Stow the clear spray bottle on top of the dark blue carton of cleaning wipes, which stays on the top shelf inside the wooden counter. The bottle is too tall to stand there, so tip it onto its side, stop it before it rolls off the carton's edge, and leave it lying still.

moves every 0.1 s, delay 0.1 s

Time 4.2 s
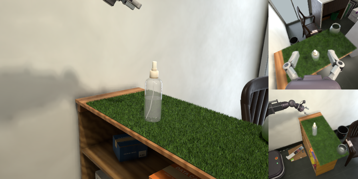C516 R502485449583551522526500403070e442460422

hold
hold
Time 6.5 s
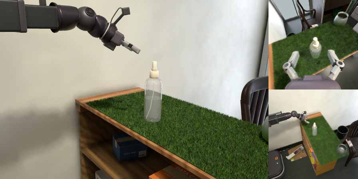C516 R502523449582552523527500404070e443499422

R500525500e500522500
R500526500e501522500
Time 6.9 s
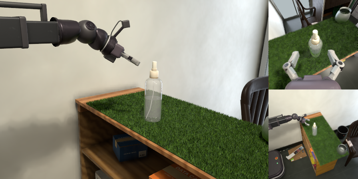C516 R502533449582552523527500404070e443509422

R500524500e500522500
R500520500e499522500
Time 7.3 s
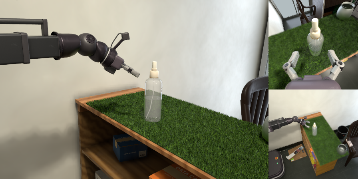C516 R502542449583550523527499404070e442518422

hold
hold
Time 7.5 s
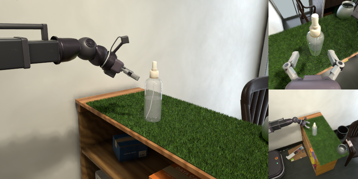C516 R502543449583550523527500404070e442519422

R508498501
R517498502501500499500
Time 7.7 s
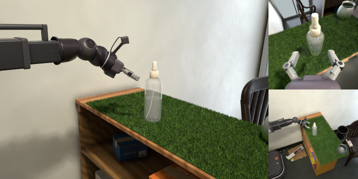C516 R502543449583550523527500404070e443519422

R527497504501500498500
R532497504501500497500
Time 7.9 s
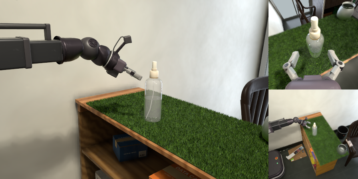C516 R507543450584549523527500404070e448519423

R530497504
R523499505
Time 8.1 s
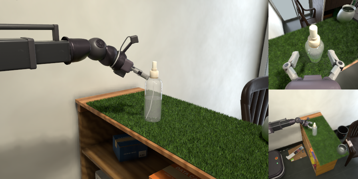C516 R514542451585548524527500404070e454519424

R516499504
R511500503
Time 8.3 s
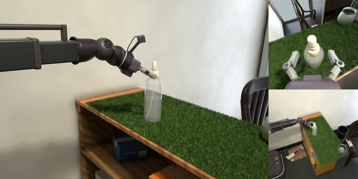C516 R519542452585547524527500404070e458519426

R505500501
hold
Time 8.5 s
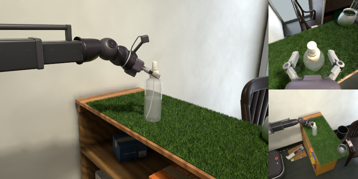C516 R521542452585547524527500404070e459519426

hold
R500500500500500500460
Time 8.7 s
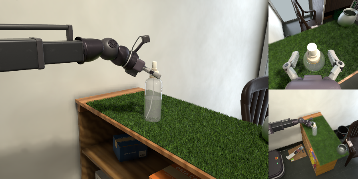C516 R521542452585547524527500404070e459519426

R501500500500500500460
R500500500500500500460
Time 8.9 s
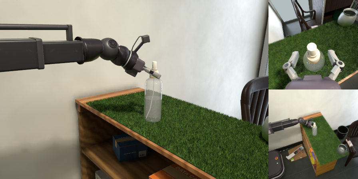C516 R521542452585547524527500404067e459519426

R500500500500500500460
R500500500500500500467
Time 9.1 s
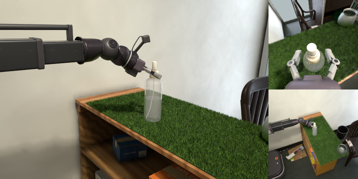C516 R521542452585547524527500404046e459519426

hold
hold
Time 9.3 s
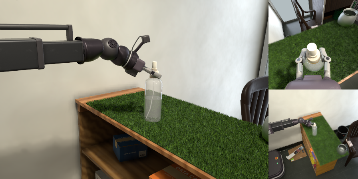C516 R521542452585547524527500404030e459519426

hold
hold
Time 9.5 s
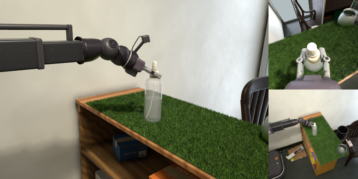C516 R521542452585547524527500404030e459519426

hold
R497497500501500498500
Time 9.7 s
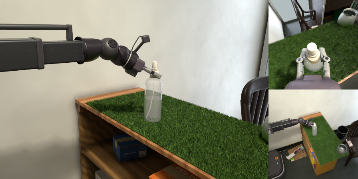C516 R521542452585547524527500404030e459519426

R494492499501500495500
R488485497503500491500
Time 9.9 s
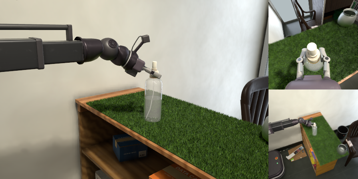C516 R520541452586546524527500404030e457519426

R483481495505500489500
R479482495510498492500
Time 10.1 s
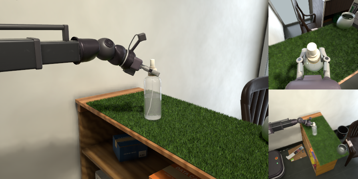C516 R517538451589539525527501404030e452519424

R477485496515496496500
R476490496520495501500
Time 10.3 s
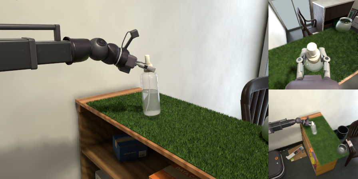C516 R512534450590532530529508405030e447519420

R476494497523493506500
R479496497521493508500
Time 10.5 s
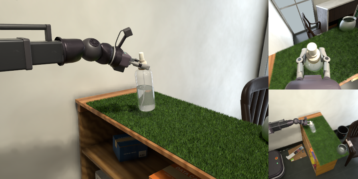C516 R507533450588528538532523408030e443519415

R482496497518494508500
R484497498516494508500
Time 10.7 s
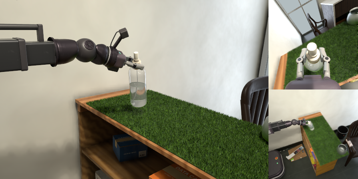C516 R503532449584527547535539415030e441519411

R485497498515495508500
R485497498516496508500
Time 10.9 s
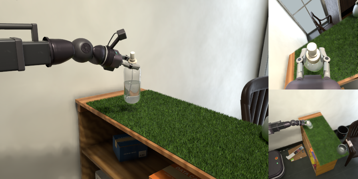C516 R499531449580527553536550421030e439518408

R486498498517496510500
R486498498518496513500
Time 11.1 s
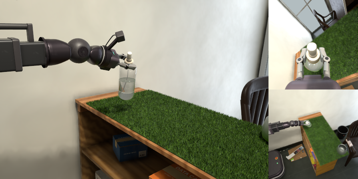C516 R496531448577525559534561429030e438519405

R486497498519497515500
R484497498520497517500
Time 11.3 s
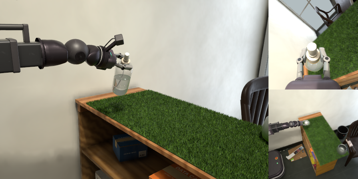C516 R493531448573524564529573439030e436519402

R484497498520497518500
R483497498520496519500
